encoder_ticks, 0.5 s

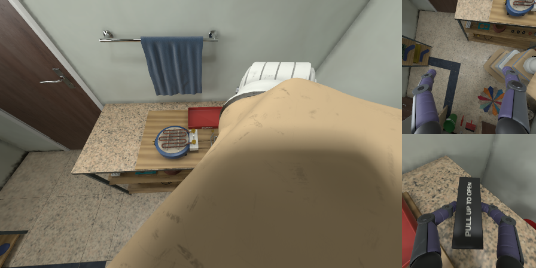R joints -12 9 42 67 38 -34 127, 65 -722 91, -20 -75 -63, -97 24 1, 37, tips 0 -28 145, 0 26 146. L joints 15 134 30 143 -46 37 -139, 300 274 593, 38 -20 -90, -71 -69 -15, 126, tips 0 75 146, 0 -74 147. Torso joints 708. Base. Head -63 55. Camera 69 -65 788, 25 -51 -82, -89 -46 1
1906,2155,2522,2815,2475,1659,3493,37,0,-28,145,0,26,146,2214,3569,2390,3670,1530,2473,471,126,0,75,146,0,-74,147,708,0,0,2048,1332,2675

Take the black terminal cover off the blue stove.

1961,2180,2526,2645,2441,1763,3550,22,0,-1,135,0,-10,129,2214,3569,2390,3670,1530,2473,471,126,0,75,146,0,-74,147,708,0,0,2048,1334,2675
